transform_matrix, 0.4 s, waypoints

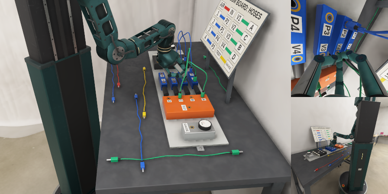R 204 407 70, 47 40 -79, 69 40 61, 2, tips 0 -1 146, 11 6 151, -12 7 151. Base. Camera 765 -517 647, -54 64 -54, 76 65 0
matrix: -0.554 0.687 0.470 0.204 0.828 0.395 0.398 0.407 0.088 0.610 -0.788 0.070; gripper: 0.002; thumb: 0.000 -0.001 0.146; index: 0.011 0.006 0.151; middle: -0.012 0.007 0.151
base: 0.000 0.000 0.000

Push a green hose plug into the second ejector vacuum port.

matrix: -0.554 0.687 0.470 0.207 0.828 0.395 0.399 0.409 0.089 0.610 -0.788 0.054; gripper: 0.024; thumb: 0.000 0.007 0.140; index: -0.027 -0.012 0.117; middle: 0.025 -0.011 0.119
